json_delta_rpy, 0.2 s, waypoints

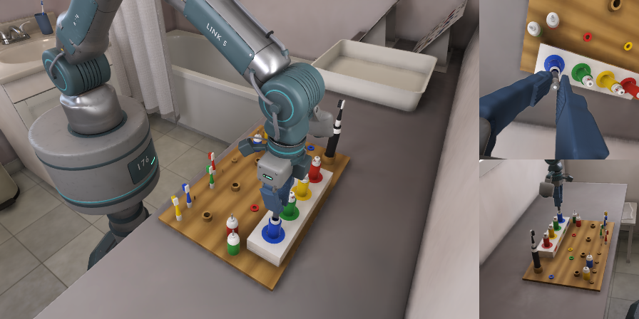R 633 -198 163, 1 5 -100, 30 95 5, 12. Camera 667 -603 616, -21 73 -65, 96 28 0

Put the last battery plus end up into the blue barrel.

{"arm": {"position": {"x": 0.0, "y": 0.0, "z": -8.0}, "rotation": {"roll": 0.0, "pitch": 0.1, "yaw": 0.0}, "grip": 0.00}}
